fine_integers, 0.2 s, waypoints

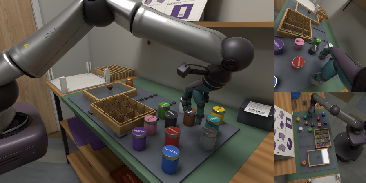R 542 -285 123, 0 1 -100, 52 86 0, 68, tips 15 5 125, 24 88 125, 6 88 125, -10 40 66, -21 39 60. Base. Camera 93 -549 394, 59 72 -37, 77 -64 -1
54230,-28489,12310,-8401,-30204,-81,6816,1456,504,12450,2396,8819,12514,620,8820,12527,-1006,4005,6645,-2147,3914,5999,0,0,0

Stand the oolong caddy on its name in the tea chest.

56999,-33268,10590,-9398,-29992,-100,6834,1462,514,12453,2403,8914,12540,617,8839,12529,-1009,4008,6648,-2121,3914,6008,-6,-13,0
